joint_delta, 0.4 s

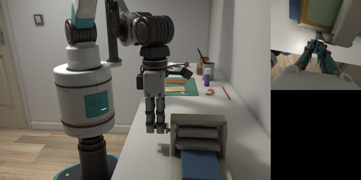R joints 6 42 136 0 90 -51, 671 -73 66, 0 -1 -100, 71 -71 1, 17. Torso joints 78. Camera 1110 -440 361, -78 54 -32, 58 81 -4

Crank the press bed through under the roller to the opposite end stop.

R519566510503504481494
